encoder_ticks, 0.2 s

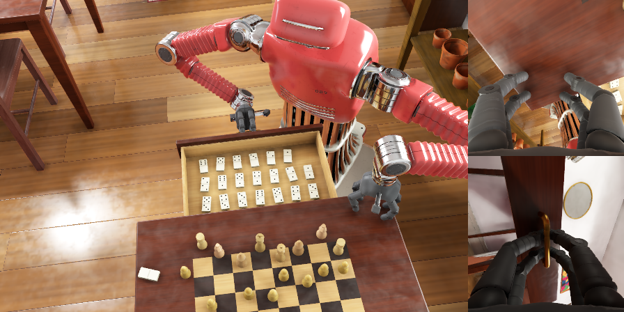R joints 44 66 -104 139 64 64 -57, 332 -107 29, 72 61 34, -26 -22 94, 0, tips 19 -3 145, 18 1 145, -18 7 148, -18 -3 146. L joints 129 80 -84 132 -74 104 -23, 418 348 118, 0 0 -100, 23 -97 0, 57, tips 18 36 146, 18 -37 147, -18 -35 147, -18 32 147. Torso joints 111. Camera 1053 409 1172, -45 -36 -82, -57 82 -6
2544,2796,869,3631,2781,2776,1394,0,19,-3,145,18,1,145,-18,7,148,-18,-3,146,3513,2960,1090,3554,1208,3227,1790,57,18,36,146,18,-37,147,-18,-35,147,-18,32,147,111

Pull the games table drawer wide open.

2542,2802,863,3632,2773,2776,1400,4,19,-12,147,18,10,147,-18,11,147,-18,-10,146,3570,2915,1087,3528,1230,3244,1807,55,18,36,147,18,-35,148,-18,-36,147,-18,33,147,111
